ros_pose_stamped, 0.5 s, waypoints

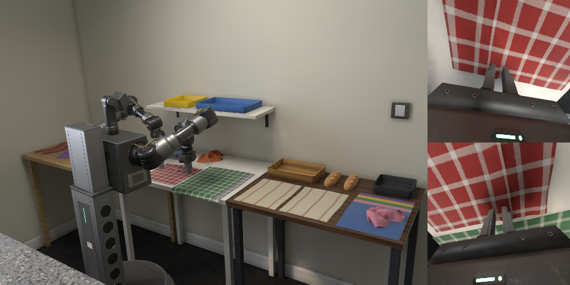R 463 -117 818, 1 0 -100, 99 11 1, 16. L 438 106 818, 1 0 -100, -99 -12 -1, 16. Base. Camera -1051 -1691 1645, 71 64 -29, 65 -75 -6
right_pose: {position: {x: 0.4632, y: -0.1169, z: 0.8177}, orientation: {x: 0.666, y: 0.746, z: 0.002, w: 0.002}}
right_gripper: {position: 0.0156}
left_pose: {position: {x: 0.4383, y: 0.1063, z: 0.8176}, orientation: {x: -0.747, y: 0.665, z: -0.005, w: 0.002}}
left_gripper: {position: 0.0155}
base: {forward: 0.0000, left: 0.0000, turn_left: 0.000}

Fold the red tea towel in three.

right_pose: {position: {x: 0.4115, y: -0.1228, z: 0.8172}, orientation: {x: 0.666, y: 0.745, z: -0.039, w: -0.034}}
left_pose: {position: {x: 0.3872, y: 0.1004, z: 0.8175}, orientation: {x: -0.745, y: 0.665, z: 0.033, w: -0.040}}
